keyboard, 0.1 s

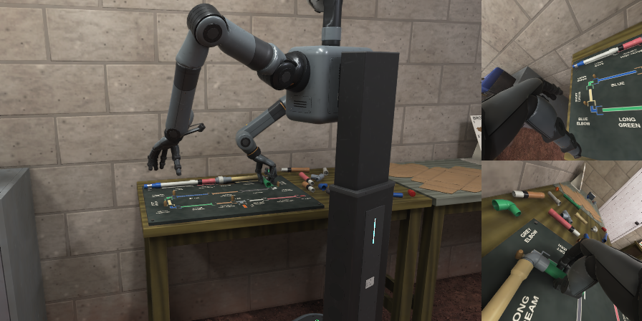R 116 513 1787, 0 100 1, 98 0 20, 13, tips 16 30 123, 25 59 124, 6 59 125, -13 42 56. L -258 363 1412, 0 100 0, 72 0 -69, 96, tips 17 13 122, 29 -106 123, 6 -107 125, -18 -107 121. Base. Camera 543, 0 23 97, 100 0 0

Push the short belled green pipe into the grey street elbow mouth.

R> w1 x13
